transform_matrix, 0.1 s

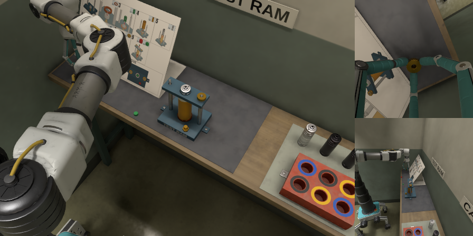R 656 128 51, 1 8 -100, -25 96 8, 23, tips 0 -18 198, 15 9 199, -15 9 199. Base. Camera -74 -487 938, 54 17 -82, 29 -96 0
matrix: -0.967 -0.255 0.012 0.656 -0.253 0.964 0.082 0.128 -0.032 0.076 -0.997 0.051; gripper: 0.023; thumb: 0.000 -0.018 0.198; index: 0.015 0.009 0.199; middle: -0.015 0.009 0.199
base: 0.000 0.000 0.000

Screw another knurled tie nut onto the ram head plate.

matrix: -0.897 -0.442 -0.006 0.645 -0.441 0.894 0.084 0.085 -0.031 0.078 -0.996 0.070; gripper: 0.008; thumb: 0.000 -0.012 0.197; index: 0.005 0.004 0.196; middle: -0.006 0.004 0.196
